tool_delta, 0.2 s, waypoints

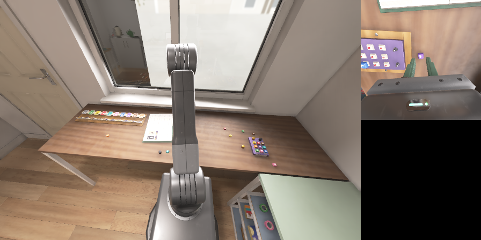R 57 689 607, 0 100 0, -4 0 100, 28. Base. Camera 739, 0 70 71, 100 0 0

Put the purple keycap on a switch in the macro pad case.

R500500502500500500500 B500500500
